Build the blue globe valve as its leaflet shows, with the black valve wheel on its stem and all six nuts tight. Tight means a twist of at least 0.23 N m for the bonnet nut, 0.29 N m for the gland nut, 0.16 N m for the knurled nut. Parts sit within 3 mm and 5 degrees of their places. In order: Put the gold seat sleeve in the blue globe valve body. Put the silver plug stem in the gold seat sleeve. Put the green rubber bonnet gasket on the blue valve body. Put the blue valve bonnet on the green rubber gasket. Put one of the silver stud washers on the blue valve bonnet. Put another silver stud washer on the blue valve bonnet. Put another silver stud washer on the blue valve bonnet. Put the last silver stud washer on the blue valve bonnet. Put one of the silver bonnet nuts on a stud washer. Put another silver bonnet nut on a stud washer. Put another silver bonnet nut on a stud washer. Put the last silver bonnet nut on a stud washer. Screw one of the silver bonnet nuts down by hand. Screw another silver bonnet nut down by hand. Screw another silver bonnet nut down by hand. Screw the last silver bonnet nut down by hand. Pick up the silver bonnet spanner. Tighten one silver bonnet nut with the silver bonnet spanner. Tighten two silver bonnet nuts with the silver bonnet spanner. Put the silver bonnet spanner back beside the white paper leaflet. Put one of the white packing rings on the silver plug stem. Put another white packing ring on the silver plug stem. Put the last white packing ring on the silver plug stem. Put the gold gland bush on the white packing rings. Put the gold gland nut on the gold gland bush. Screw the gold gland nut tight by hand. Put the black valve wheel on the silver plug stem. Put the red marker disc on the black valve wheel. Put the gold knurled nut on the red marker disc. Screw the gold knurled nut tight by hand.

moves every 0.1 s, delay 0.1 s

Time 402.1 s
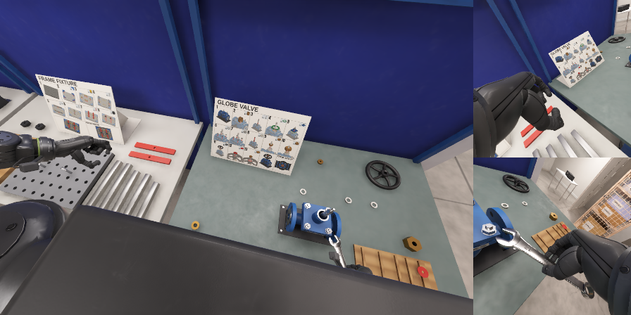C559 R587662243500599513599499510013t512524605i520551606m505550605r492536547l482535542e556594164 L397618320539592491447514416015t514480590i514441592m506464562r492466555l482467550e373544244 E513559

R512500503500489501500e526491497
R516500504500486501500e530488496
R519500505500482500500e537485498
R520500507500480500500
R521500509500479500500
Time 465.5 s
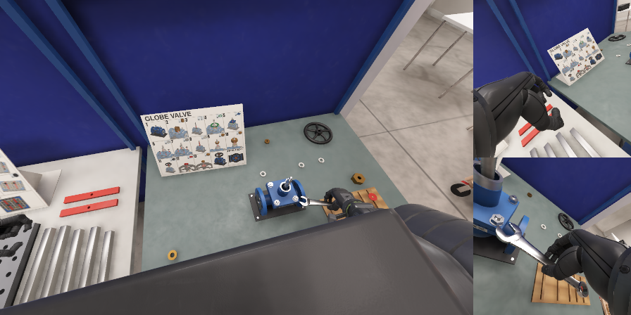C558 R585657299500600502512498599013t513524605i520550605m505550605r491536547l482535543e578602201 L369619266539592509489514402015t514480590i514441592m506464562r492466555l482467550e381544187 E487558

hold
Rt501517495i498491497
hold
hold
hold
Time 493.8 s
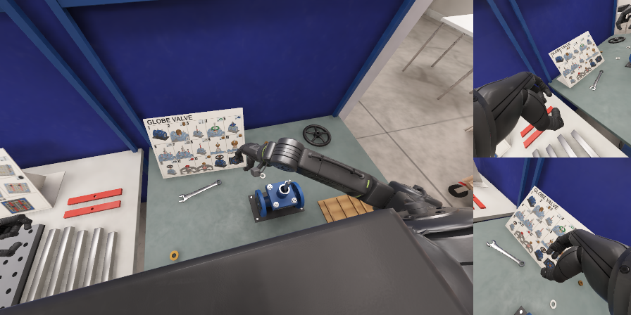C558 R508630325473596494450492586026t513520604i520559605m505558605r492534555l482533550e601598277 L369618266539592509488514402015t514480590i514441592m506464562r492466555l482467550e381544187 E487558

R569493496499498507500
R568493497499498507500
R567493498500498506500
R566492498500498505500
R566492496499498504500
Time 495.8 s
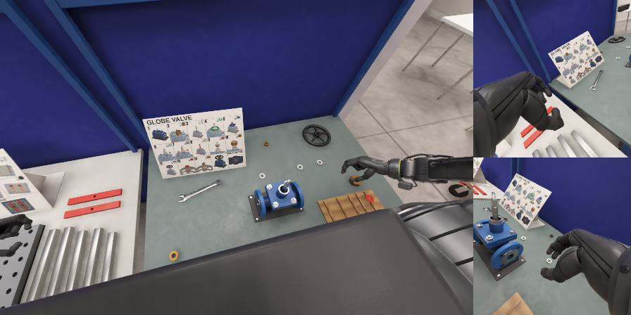C558 R603645320461592490446486583026t513520604i520559605m505558605r492534555l482533550e623546271 L369618266539592509488514402015t514480590i514441592m506464562r492466555l482467550e381544187 E487558

hold
hold
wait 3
R499500500
hold
hold
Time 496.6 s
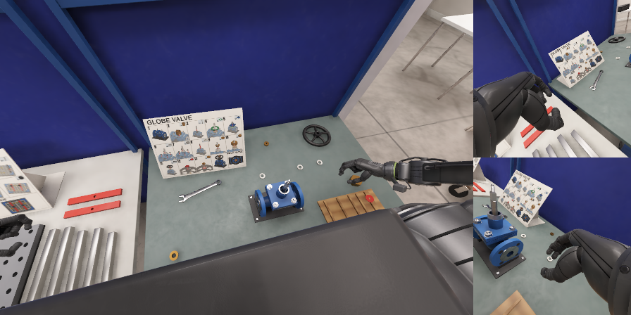C558 R603648320462592491447486583026t513520604i520559605m505558605r492534555l482533550e624549271 L369618266539592509488514402015t514480590i514441592m506464562r492466555l482467550e381544187 E487558

hold
hold
B500494500
B500483500
B499472500
B499462500
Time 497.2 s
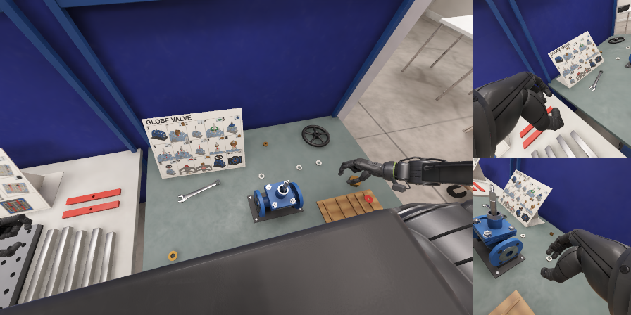C558 R603647320462592491446486583026t513520604i520559605m505558605r492534555l482533550e626549271 L370619266540591509489514402015t514480590i514441592m506464562r492466555l482467550e383544187 E487558

B499453500
B499446500
B499442500
B499440500
B498441500
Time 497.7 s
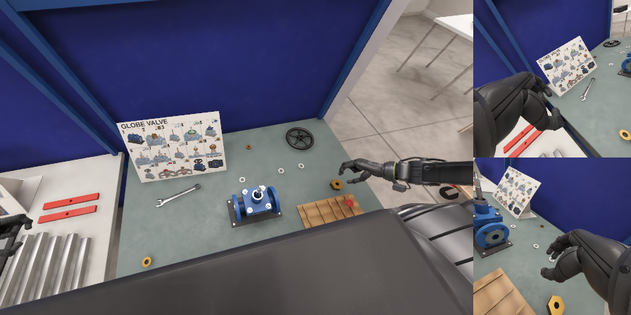C558 R603648320461592491447486583026t513520604i520559605m505558605r492534555l482533550e624549271 L369618266539592509488514402015t514480590i514441592m506464562r492466555l482467550e381544187 E487558

B498445500
B499451500
B500459500
B500468500
B499479500
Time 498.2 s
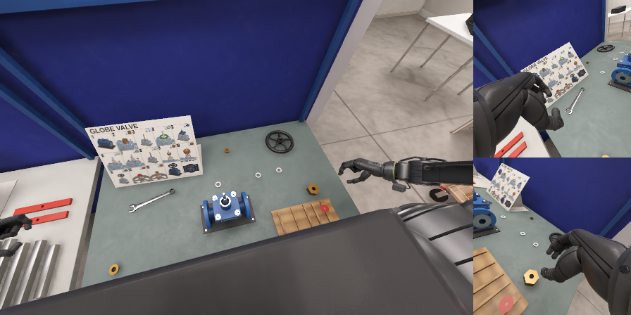C558 R602648320461592491447486583026t513520604i520559605m505558605r492534555l482533550e622549271 L369618266539592509488514402015t514480590i514441592m506464562r492466555l482467550e379544187 E487558

B499491500
hold
hold
hold
hold
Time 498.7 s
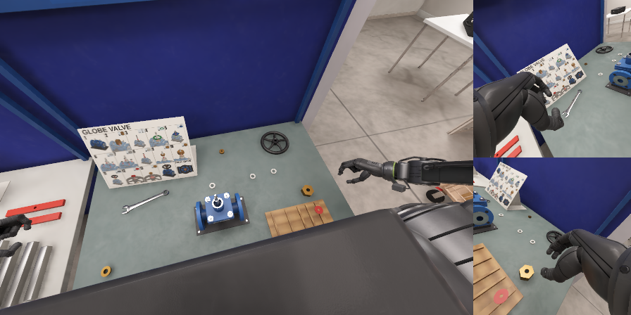C558 R602648320462592491446486583026t513520604i520559605m505558605r492534555l482533550e624548271 L369619266539592509489514402015t514480590i514441592m506464562r492466555l482467550e381544187 E487558

hold
hold
hold
hold
hold
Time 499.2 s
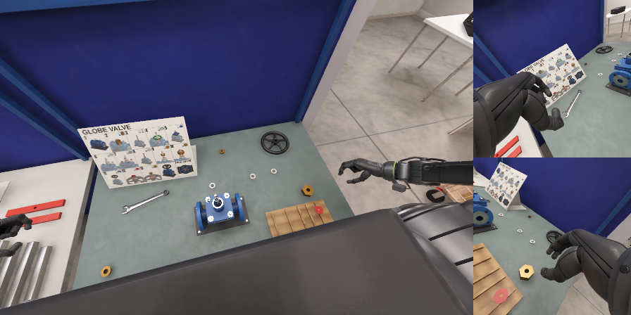C558 R602648320461592491447486583026t513520604i520559605m505558605r492534555l482533550e623549270 L369618266539592509488514402015t514480590i514441592m506464562r492466555l482467550e380544187 E487558

hold
hold
hold
L512506507499502500500t499505500i499495500e498507502
L523514516499504500500
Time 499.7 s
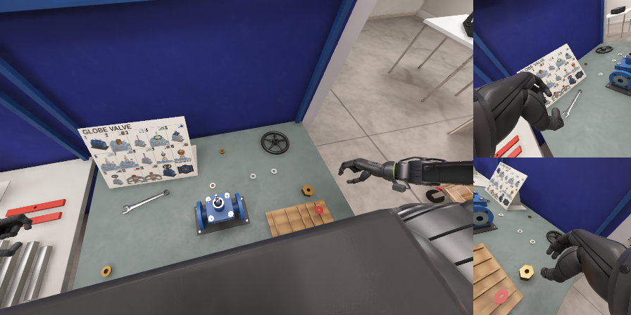C558 R602648320462592491447486583026t513520604i520559605m505558605r492534555l482533550e624549271 L369618266539592509488514402015t514480590i514441592m506464562r492466555l482467550e381544187 E487558

L536522526498506501500t500503500
L544527531498507501500
L548530534498508501500
L550530535498508501500
L550530534497508501500
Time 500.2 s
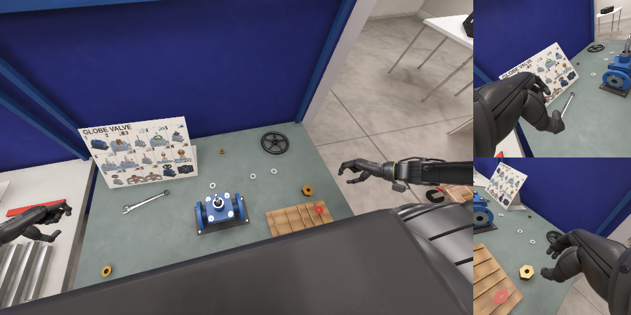C558 R602648320462592491447486583026t513520604i520559605m505558605r492534555l482533550e624549271 L384628277539592503480511403021t514484590i513436592m506464562r492466555l482467550e376548196 E487558

L551530534497508501500
L550530534498508501500
L551530534498508501500
L550530534498508501500
L550530534498508501500
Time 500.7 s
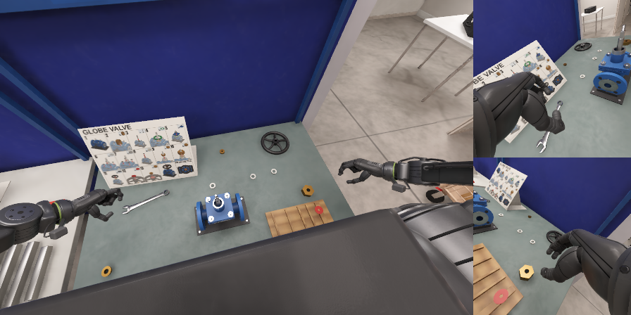C558 R602648320462592491447486583026t513520604i520559605m505558605r492534555l482533550e624549270 L406642292537593493467506406021t514484590i513436592m506464562r492466555l482467550e371555219 E487558

L550530534498508501500
L551530534498508501500
L550530534498506501500
L550530534499505501500
L549530534
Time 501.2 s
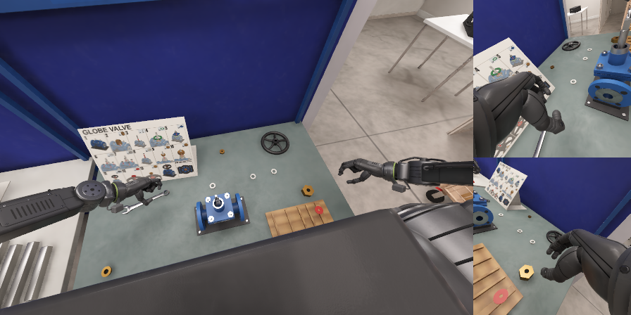C558 R602648320462592491447486583026t513520604i520559605m505558605r492534555l482533550e624549270 L429656307535592485456502410021t514484590i513436592m506464562r492466555l482467550e375566246 E487558

L550530534
L549530533
L549531533
L547534532
L544537530e550537529
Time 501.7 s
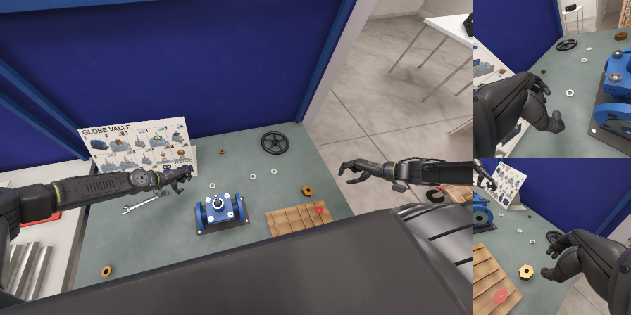C558 R602648320462592491447486583026t513520604i520559605m505558605r492534555l482533550e624549270 L451670322534592483454501411021t514484590i513436592m506464562r492466555l482467550e391578268 E487558

L536540525e550541517
L528541520e549543506
L517538512
L507532505
L501521500
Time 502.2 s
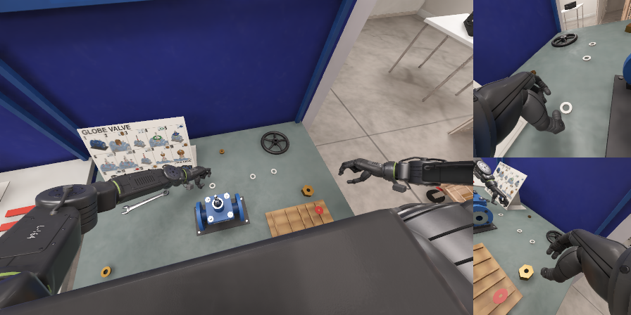C558 R602648320462592491447486583026t513520604i520559605m505558605r492534555l482533550e623548270 L467686333535592483453502412021t514484590i513436592m506464562r492466555l482467550e412595274 E487558

L498512499
hold
hold
hold
hold
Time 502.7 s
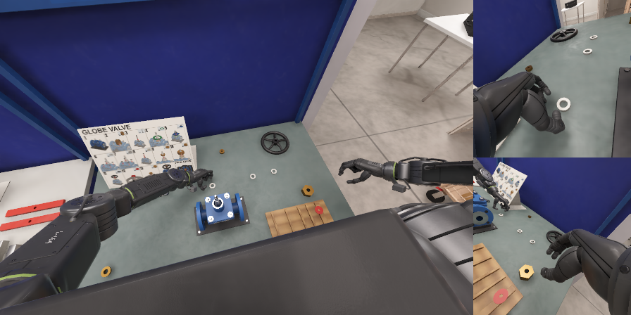C558 R602648320461592491447486583026t513520604i520559605m505558605r492534555l482533550e623548270 L468692333534593484454502411021t514484590i513436592m506464562r492466555l482467550e418601272 E487558

hold
hold
hold
L498499498
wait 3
L507505496
L514511495
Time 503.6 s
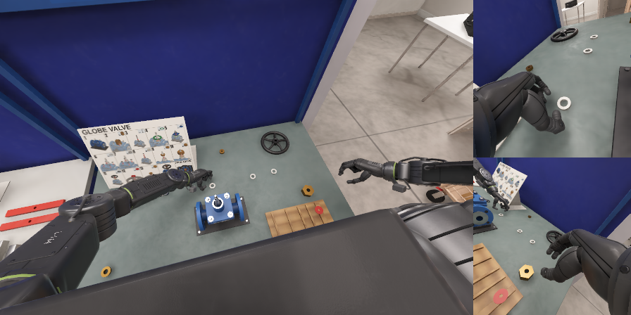C558 R602648320461592491447486583026t513520604i520559605m505558605r492534555l482533550e623548270 L467692333534593484454502411021t514484590i513436592m506464562r492466555l482467550e417601272 E487558

L513516495
L508517496
L502512497500500501500
hold
hold
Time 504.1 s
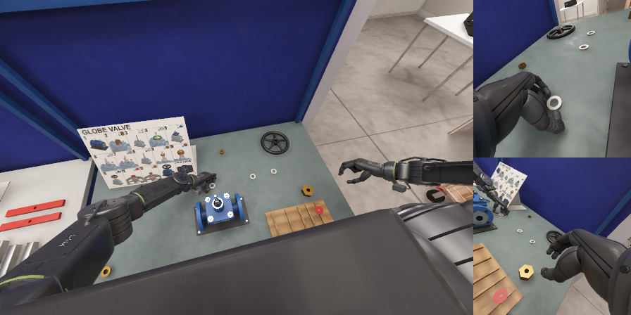C558 R602648320461592491447486583026t513520604i520559605m505558605r492534555l482533550e623548270 L471698332534593484454502411021t514484590i513436592m506464562r492466555l482467550e425606270 E487558

hold
hold
hold
L500500499
hold
L500501499
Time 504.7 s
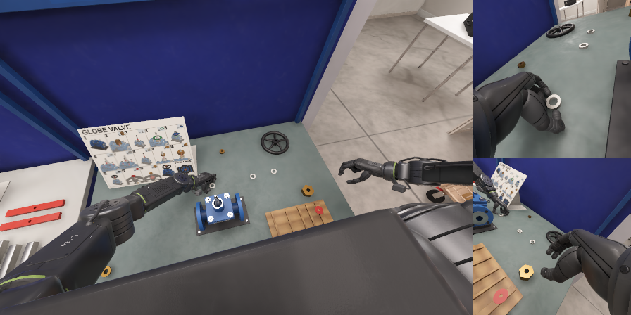C558 R602648320461592491447486583026t513520604i520559605m505558605r492534555l482533550e623548270 L471698332533593484454501411021t514484590i513436592m506464562r492466555l482467550e425606271 E487558

hold
L500501498
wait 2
Lt499501501
L499500499
Lt500498501i500503500
Lt500495500i500505500
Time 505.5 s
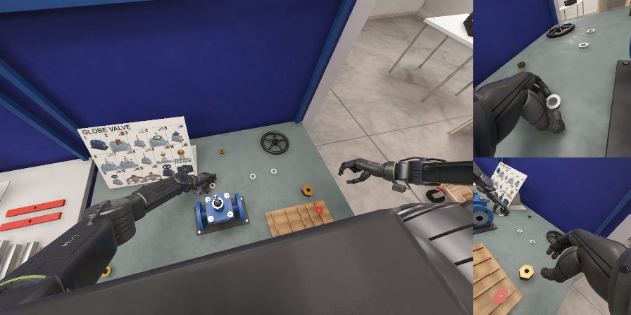C558 R602648320461592491447486583026t513520604i520559605m505558605r492534555l482533550e623549270 L471699332533593484454501411021t514484590i513437591m506464562r492466555l482467550e426606271 E487558

L500500498i501505500
Li501505500
Li501505500
Lt500501501i500501500
Lt500499500i500502499m500500499
